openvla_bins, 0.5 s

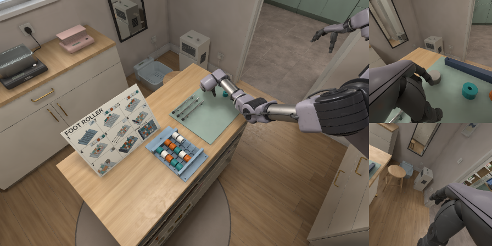R 754 -426 1088, 0 58 81, -43 -74 53, 96, tips 15 -12 123, 26 105 124, 5 106 125, -16 106 122, -40 102 103. L 177 -202 1266, 37 48 80, 32 74 -59, 33, tips 15 -13 124, 23 -79 126, 5 -43 74, -11 -40 66, -27 -38 60. Base. Camera 1837, 0 -58 -81

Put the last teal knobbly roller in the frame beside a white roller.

128 128 128 128 128 128 255 128 128 128 128 128 128 128 128 128 128 128 128 128 128 128 128 128 128 128 128 128 89 128 128 128 128 128 128 128 128 128 128 128 128 128 128 128 117 105 115
